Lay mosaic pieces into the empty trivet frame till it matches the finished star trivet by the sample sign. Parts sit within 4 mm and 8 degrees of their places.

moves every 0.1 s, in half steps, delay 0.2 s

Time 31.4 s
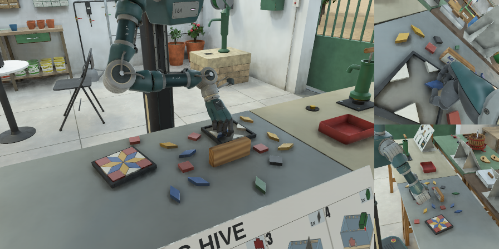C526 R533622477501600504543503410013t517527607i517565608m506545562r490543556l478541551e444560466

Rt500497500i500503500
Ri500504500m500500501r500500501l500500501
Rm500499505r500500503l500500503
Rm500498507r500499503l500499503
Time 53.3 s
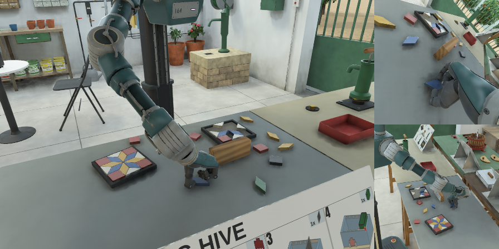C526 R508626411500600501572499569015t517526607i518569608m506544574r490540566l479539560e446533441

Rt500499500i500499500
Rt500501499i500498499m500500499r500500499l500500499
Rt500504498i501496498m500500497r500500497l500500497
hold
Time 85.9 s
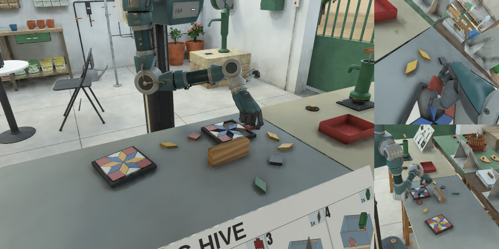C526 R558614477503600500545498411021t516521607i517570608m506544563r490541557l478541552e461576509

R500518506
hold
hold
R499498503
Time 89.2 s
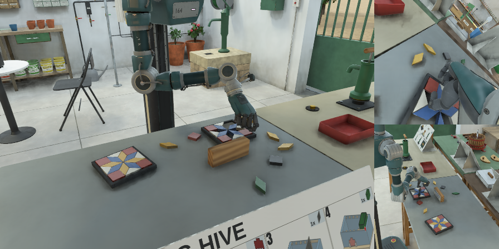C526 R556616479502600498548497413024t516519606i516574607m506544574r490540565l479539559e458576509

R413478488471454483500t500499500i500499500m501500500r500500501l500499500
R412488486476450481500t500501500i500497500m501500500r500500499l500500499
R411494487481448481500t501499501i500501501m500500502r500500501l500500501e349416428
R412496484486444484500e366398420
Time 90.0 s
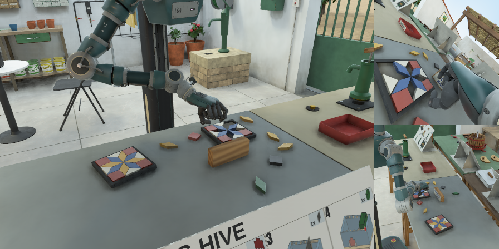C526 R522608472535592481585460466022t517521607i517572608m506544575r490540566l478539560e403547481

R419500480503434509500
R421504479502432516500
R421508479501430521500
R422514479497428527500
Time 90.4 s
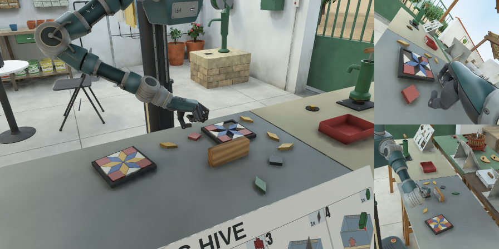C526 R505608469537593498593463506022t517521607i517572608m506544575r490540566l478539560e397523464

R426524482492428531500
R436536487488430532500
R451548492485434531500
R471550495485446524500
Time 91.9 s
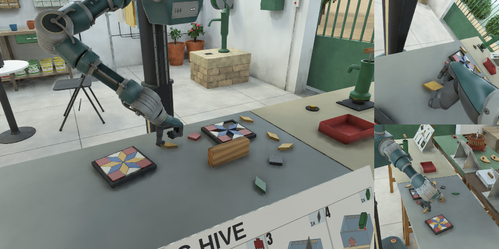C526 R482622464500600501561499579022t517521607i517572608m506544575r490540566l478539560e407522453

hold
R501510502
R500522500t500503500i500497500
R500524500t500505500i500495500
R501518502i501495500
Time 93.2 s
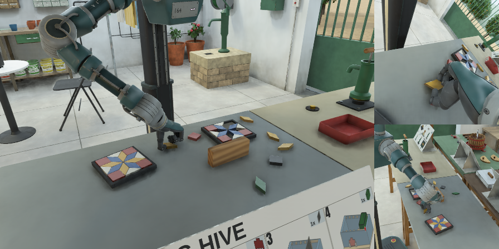C526 R482627464500600501561499579012t517527606i518565608m506544572r490540564l479539558e409526454

Rm500500497r500500497l501500497
Rm500500497r500500497
R501498502m500500497r500500497l500500498
R501488502m500500497r500500497l500500498
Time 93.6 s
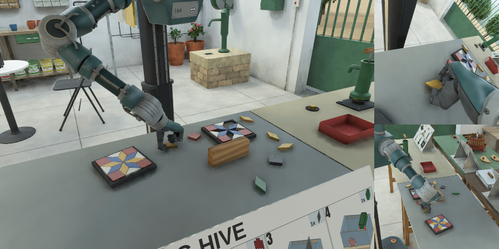C526 R482626464500600501561499579012t517527607i518565608m506544568r491540561l480539555e409526454

R503474503
R513452508500496500500m500500497r499501498l500501498
R531438517500490500500
R563438529500484500500
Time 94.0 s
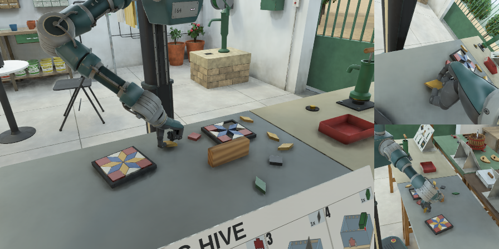C526 R483622464500600501560499580012t517527607i518565608m506544565r490540558l479539553e408523453

R591452542502482499500m500501499r500502499l500501499
R611470550502480499500
R618486552500478500500
R620500551500478500500
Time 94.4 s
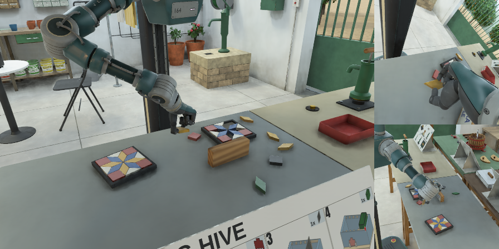C526 R499612471500600501550499586012t517527607i517565608m506545563r490542556l478541551e416529450

R615508550500480500500
R604518548500480500500
R589528541498482501500
R561534527497488499500e572530506
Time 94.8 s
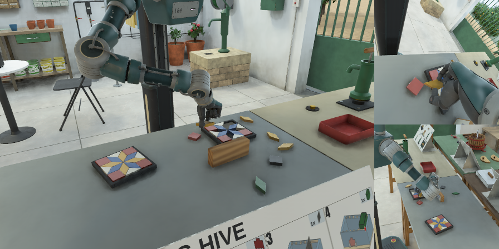C526 R522613480499600501537499593012t517527607i517565608m506545563r490542556l478541551e438543450

R531534515499492498500
R508522506
hold
R501500504
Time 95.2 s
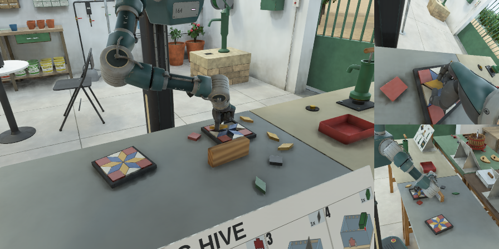C526 R530619484499600500530500595012t517527607i517565608m506545563r490542556l478541551e448548451

hold
hold
R501500504484502508500
R502502506472502516500
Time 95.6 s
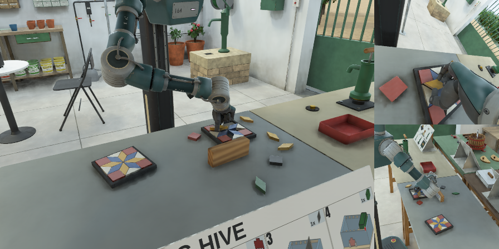C526 R530619484500600500530500595012t517527607i517565608m506545563r490542556l478541551e448548451

R502504506475502513500
R501506504
R498506501
R499502503
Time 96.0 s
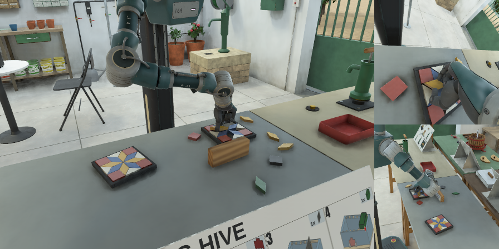C526 R530620484492599486531516594012t517527607i517565608m506545563r490542556l478541551e452548451

R504500505
R508500506
hold
R501500504502500499500
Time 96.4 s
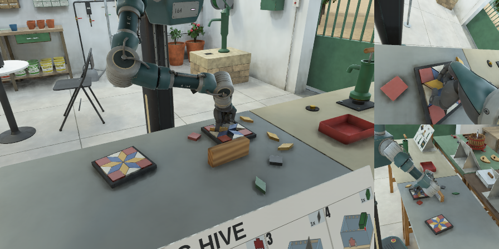C526 R531621484492599486531516594012t517527607i517565608m506545563r490542556l478541551e453548451

R498500501513500495500
R495502498525500491500
R496504495521500493500
R497504499
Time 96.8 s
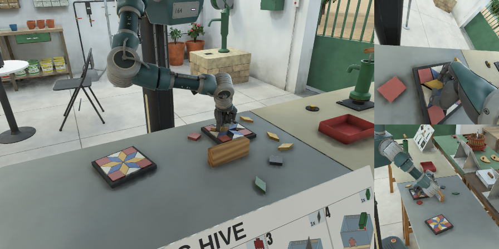C526 R531621484495600495531507595012t517527607i517565608m506545563r490542556l478541551e451549451

hold
hold
R499500504
hold
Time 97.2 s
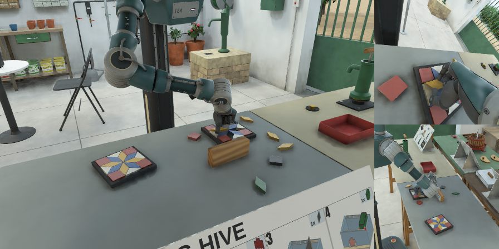C526 R531622484496600499531502595012t517527607i517565608m506545563r490542556l478541551e450549452

hold
R501500502
Rt499502498i501495498l500501500
Rt500501499i500498499l500501500
Rt500499500i500501500l500499500
Rt500498500i500501500l500499500
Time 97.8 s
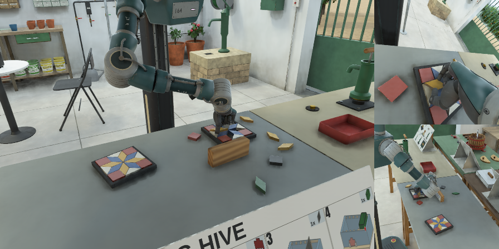C526 R531622484496600499531502595012t517527607i518565608m506545563r490542556l478541551e450549452

Rt500497500i500502500
Rt499497500i499505500m500499502r500499502l501500501
Rm500499506l501500503
Ri500502500r500499506l501499503
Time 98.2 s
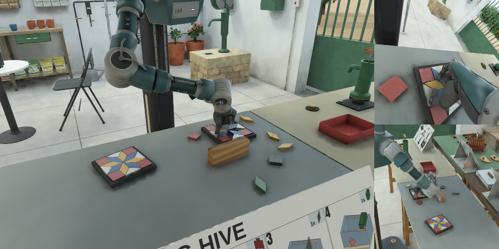C526 R531622484496600499531502595016t517525607i517567608m506545563r490542556l478541551e450549452

Rm500500506r500499505l500499506
Rt500501500m500500505r500500503
R499496503r500500502
R499486503r500500502l501500501
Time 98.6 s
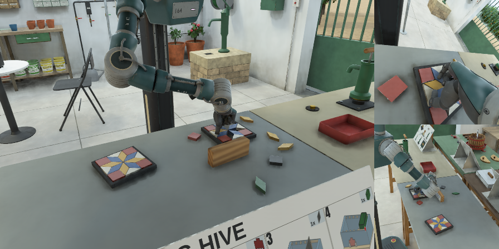C526 R531622484496600499531502595018t516523607i517570608m506544570r490541562l478539557e450549452

R503474501500502500500t500497500i499503500m500500501
R521462499500516500500m500500501r500500502l501500501
R545454495502534499500m500500501
R578460487501554497500
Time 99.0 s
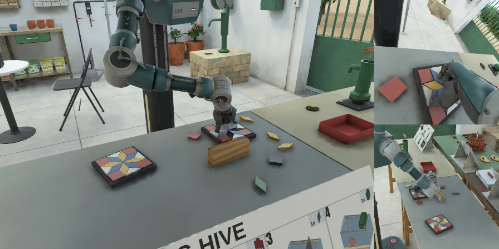C526 R531618484496600499533502595020t517522607i517571608m506544573r490541564l479539559e450548451

R604472482499566498500i500500499
R618486480499574498500
R622494478499576496500
R620504479497576497500
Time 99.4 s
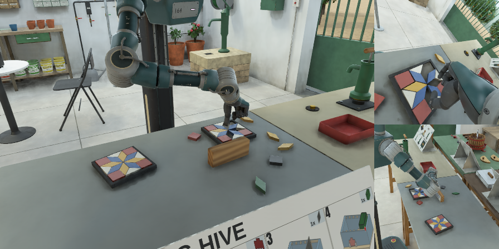C526 R547611481497600501565502576022t517521607i517573608m506544574r490541565l479539559e456550452

R617514482497574497500
R605530484497570497500
R585542487497562497500
R552546492495546498500
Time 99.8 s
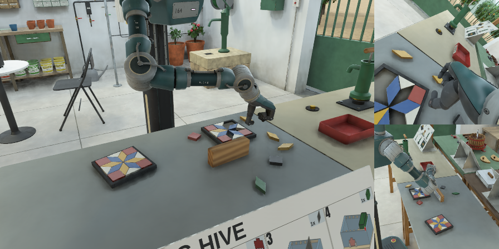C526 R568612477498600501592502539022t517521607i517573607m506544574r490541565l479539559e466555458

R525540498495530498500
R505528502497514499500
R501512502
hold
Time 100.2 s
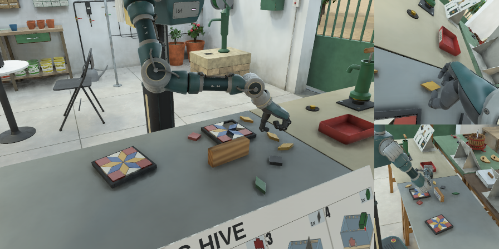C526 R581621475499600500600501504022t517521607i517573607m506544574r490541565l479539559e474561469

hold
hold
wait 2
R497500503
hold
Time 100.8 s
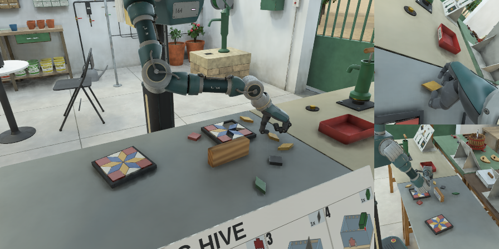C526 R581622475500600500600500504022t517521607i517573607m506544574r490541565l479539559e474561469

hold
hold
R501508502
R501518504t500503499i500498500
R499522504t501505499i501495500
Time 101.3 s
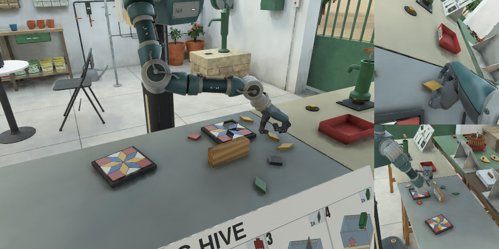C526 R581622475500600500600500504022t517521607i517573607m506544574r490541565l479539559e474562469

R499516504t501505500
R501508502500500500500i500495500
Ri500496500
Rt500501500i500496501
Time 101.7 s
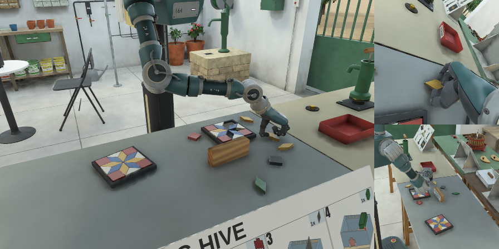C526 R581626475499600500600501504015t517526606i517568607m506544574r490541565l479539559e475562470

Rt499498500i500499500
R499500503t499501499i500498499m500500499r500500499l500500499
Rt500503498i501497498m500500497r500500497l500500497
hold
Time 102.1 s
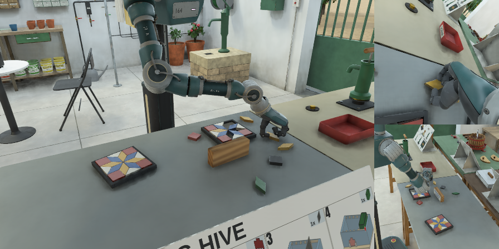C526 R581626475499600500600501504013t517526607i517565608m506544574r490541565l479539559e475562470

Rt501504499i501495498m500500497r500500497l501500497
Rm500500497r500500497
R501492502t500503499m500500497l500500498
R501480502m500500497r500500497l500500498
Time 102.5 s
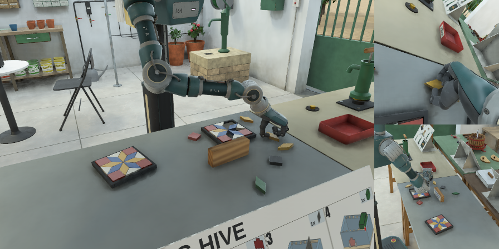C526 R581626475499600500600501504012t518527606i518565607m506544570r490541562l479540556e475562470

R494460502500504500500
R480442503500510500500m500500497r500501497l500501498
R448438503500518500500
R410448502500524500500m500500497l500501498e408504492
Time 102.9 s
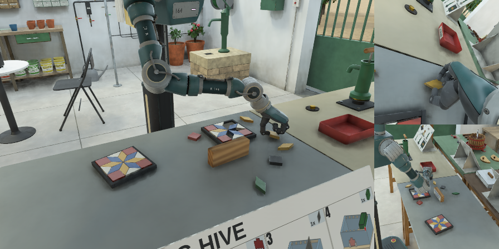C526 R580621475499600500600501502012t518527607i518565607m506544567r491540559l479540554e472562469

R382468501500528500500m500501498r499501499
R369486502498530501500
R375506502498530501500
R388524501498528501500
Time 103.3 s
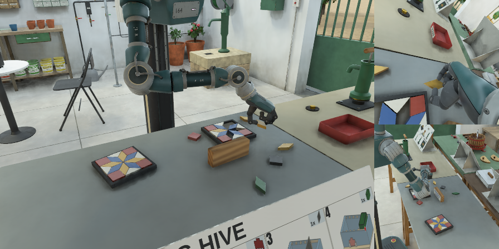C526 R565612474500600500599500487012t518527607i518565607m506544563r490542557l478541552e457563468

R416536502501522502500
R450540503501514502500
R479532501
hold
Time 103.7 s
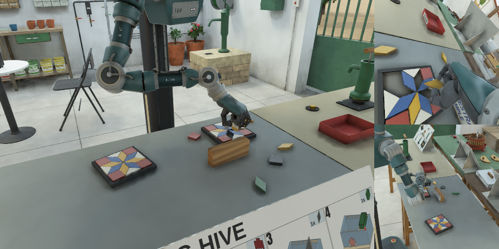C526 R541616474500600499594500467012t518527607i518565607m506545563r490542556l478541551e434563475

hold
hold
R498500505497498486500
R496502506497496473500
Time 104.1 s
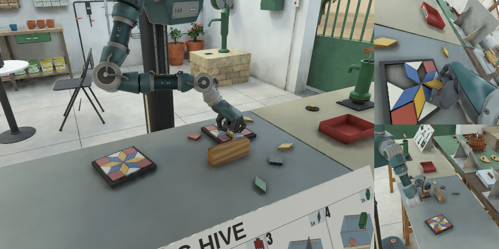C526 R540620474500600499594500466012t518527607i518565607m506545563r490542556l478541551e433563476

R494506506498496477500
R499506503
R503506501
R501502504
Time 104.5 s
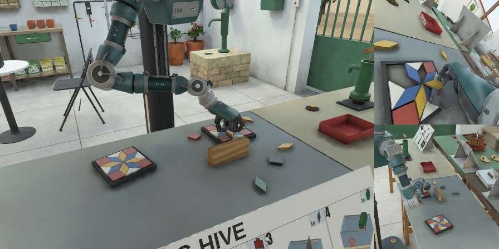C526 R539620474513599498594488468012t518527607i518565607m506545563r490542556l478541551e428562478

R498500507
R496498508
hold
R499500503501500502500
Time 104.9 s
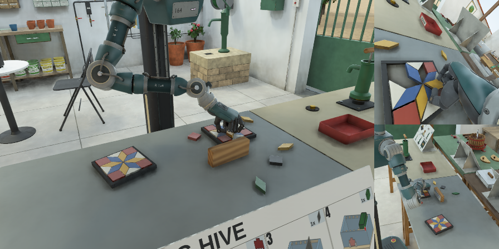C526 R540621475513599498594487468012t518527607i518565607m506545563r490542556l478541551e428562479

R504504499505500515500
R506506498509500526500
R506504498508500523500
hold
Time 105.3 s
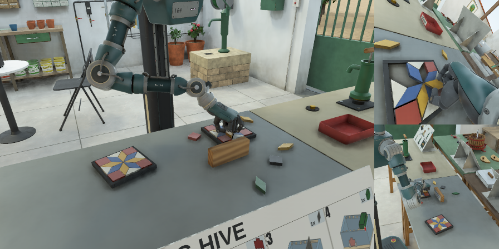C526 R539621475507600501594494468012t518527607i518565607m506545563r490542556l478541551e431562476

R499500503
hold
hold
hold
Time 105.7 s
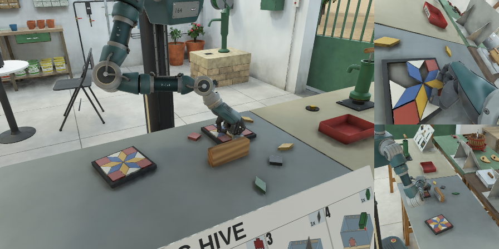C526 R539622474499600503595502468012t518527607i518565607m506545563r490542556l478541551e433562475

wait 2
Rt499502499i500497499
Rt500500499i500499500
Rt500499500i500501500
Rt500498500i500502500
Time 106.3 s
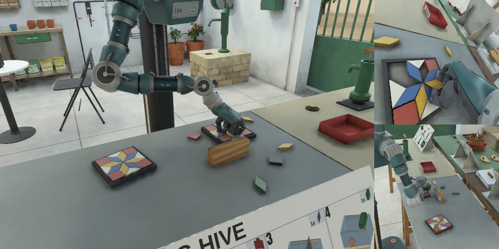C526 R539622474499600503595502468012t518527607i517565608m506545563r490542556l478541551e433562475

Rt500497500i500503499
Ri500503500m500499504r500500503l500499502
Rm500500506r500499504l500498505
Rt499500500m500500506r500497504l500499504
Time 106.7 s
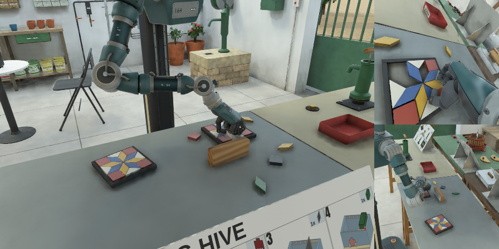C526 R539622474499600503595502468016t518525606i517568607m506545563r490542557l478541551e433562475

Ri499501500m500500506r500499506
Rm500499505l501500502
R501492502
R501480502m500500502r500500502l501500502
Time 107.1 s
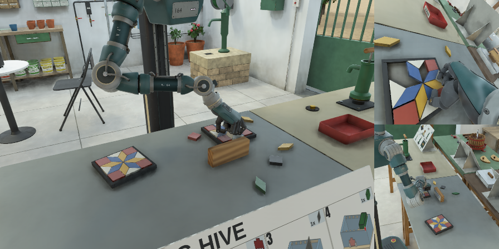C526 R539622474499600503595502468017t517524606i517570608m506544572r490540563l478539556e433562475

R492466503498502501500t499494500i499505500l500500502
R477454506498506501500t499491501i499509500
R448456510497512499500l500500501
R418466514497516499500e421470511
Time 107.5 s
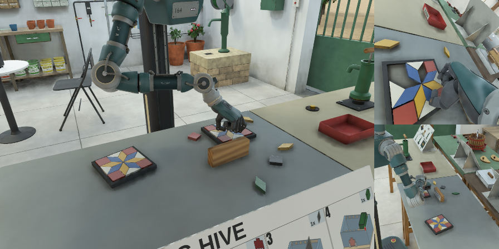C526 R538617474499600503594502467022t516521607i516573608m506544574r490540566l478539559e431561474

R398484517498520501500e405460519
R392498517496520501500e403454526
R402518516496520501500
R418538514498518501500
